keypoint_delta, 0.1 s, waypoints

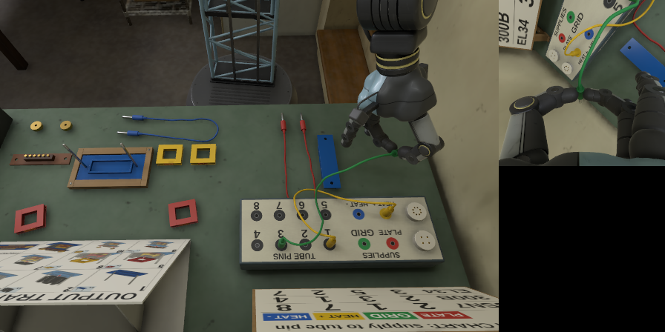R 273 508 307, 28 90 -34, -50 44 75, 6, tips 0 -18 157, 30 101 174, 0 12 161, -30 94 177. Camera 678, -1 88 48, 100 2 0

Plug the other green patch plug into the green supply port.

R501488497483493477488490465t500516490i500498501m500473479r500500500
